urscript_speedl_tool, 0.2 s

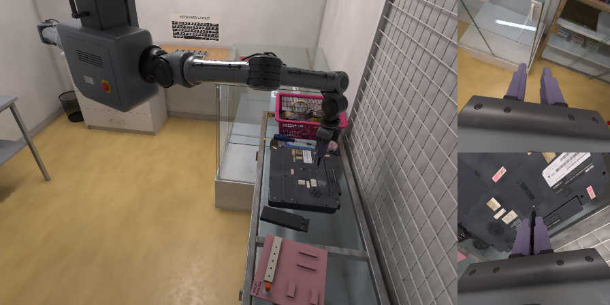R 376 672 894, 0 100 0, 59 0 81, 9. L -384 593 1592, 74 67 3, 4 0 -100, 26. Base. Camera 1758, 1 60 80, 100 -2 0

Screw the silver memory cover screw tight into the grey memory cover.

speedl(in_tool([-0.001, 0.003, -0.007, -0.01, 0.01, -1.44]), a=5) # right
rq_move(254) # right
speedl(in_tool([0.000, 0.000, 0.000, 0.00, 0.00, 0.00]), a=5) # left
rq_move(183) # left
set_base([0.000, 0.000, 0.00])
